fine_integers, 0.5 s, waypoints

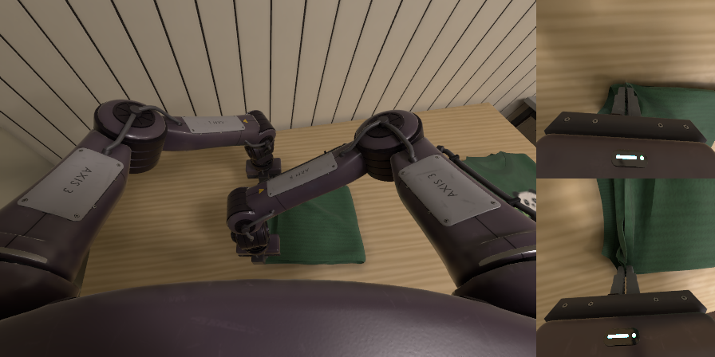R 289 14 37, 0 -11 -99, 0 -99 11, 3. L 534 2 42, 0 -10 -99, -1 -99 10, 3. Base. Head 0 58. Camera 126 0 736, 53 0 -85, 0 -100 0
28875,1413,3729,30342,-32,-36,326,53423,223,4168,30386,-112,-21,298,0,0,0,-25,10119

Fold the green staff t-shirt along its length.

28863,1999,3697,30558,-156,-5,3149,53371,869,3962,30529,-230,-60,3448,-2,18,0,-50,10109
